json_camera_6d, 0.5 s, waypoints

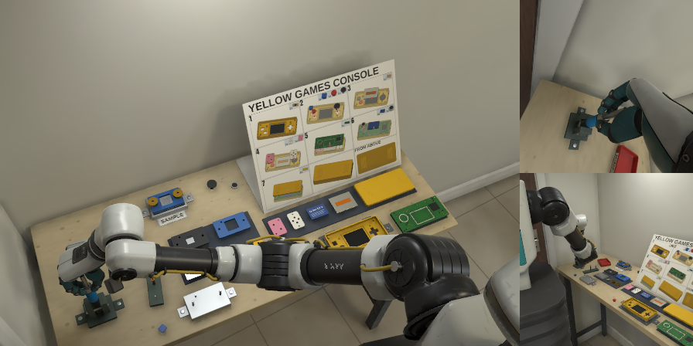R -356 235 1123, -3 59 81, -99 10 -11, 8, tips 17 34 124, 24 57 125, 7 59 125, -9 40 58, -21 40 53. Base. Camera 1993, 4 -59 -80
{"arm": {"position": [-0.356, 0.235, 1.123], "rotation": [0.147, 0.800, -0.582, -0.989, 0.102, -0.110], "gripper": 0.008, "thumb": [0.017, 0.034, 0.124], "index": [0.024, 0.057, 0.125], "middle": [0.007, 0.059, 0.125], "ring": [-0.009, 0.040, 0.058], "little": [-0.021, 0.040, 0.053]}, "base": [0.000, 0.000, 0.000]}

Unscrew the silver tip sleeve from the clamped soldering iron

{"arm": {"position": [-0.357, 0.233, 1.124], "rotation": [0.861, 0.428, -0.276, -0.508, 0.680, -0.528], "gripper": 0.000, "thumb": [0.015, 0.047, 0.119], "index": [0.022, 0.050, 0.123], "middle": [0.006, 0.052, 0.122], "ring": [-0.010, 0.042, 0.056], "little": [-0.021, 0.042, 0.051]}, "base": [0.000, 0.000, 0.000]}
